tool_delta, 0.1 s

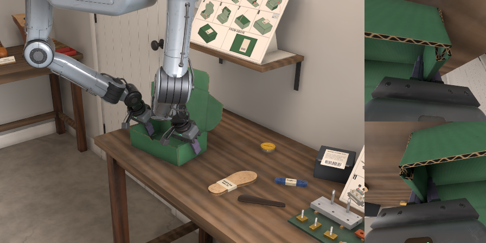R 43 815 1527, 35 89 30, -73 6 68, 15. L -139 817 1692, 27 88 39, -74 -6 67, 14. Base. Camera 850, 0 42 91, 100 0 0

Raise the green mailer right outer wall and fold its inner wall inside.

R503500508504501501497 L504500505494501498498
